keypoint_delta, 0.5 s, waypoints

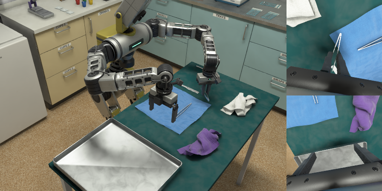R 90 821 925, 0 100 0, 76 0 -65, 110. L 350 947 1240, 0 100 0, -99 0 -17, 15. Base. Camera 1003, 0 62 79, 100 -1 0

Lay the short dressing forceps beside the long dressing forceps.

R500500500 L406502444509500520493500483 B500500500
